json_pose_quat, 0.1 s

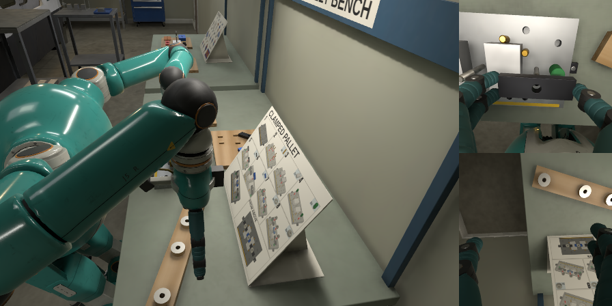R 362 -409 260, 0 0 -100, 0 100 0, 126, tips 0 -75 146, 12 74 147, -12 74 147. L 344 80 116, 2 1 -100, 0 -100 -1, 87, tips 0 53 145, 12 -50 147, -12 -51 147. Base. Camera 346 -761 663, 16 81 -56, 98 -17 3
{"right": {"position": [0.362, -0.409, 0.260], "rotation": [0.001, 0.000, 1.000, -0.001], "gripper": 0.126, "thumb": [0.000, -0.075, 0.146], "index": [0.012, 0.074, 0.147], "middle": [-0.012, 0.074, 0.147]}, "left": {"position": [0.344, 0.080, 0.116], "rotation": [0.004, -1.000, 0.002, -0.012], "gripper": 0.087, "thumb": [0.000, 0.053, 0.145], "index": [0.012, -0.050, 0.147], "middle": [-0.012, -0.051, 0.147]}, "base": [0.000, 0.000, 0.000]}

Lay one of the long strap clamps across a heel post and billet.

{"left": {"position": [0.343, 0.081, 0.112], "rotation": [0.001, -1.000, 0.002, -0.028], "gripper": 0.072, "thumb": [0.000, 0.039, 0.145], "index": [0.012, -0.038, 0.147], "middle": [-0.012, -0.040, 0.147]}}
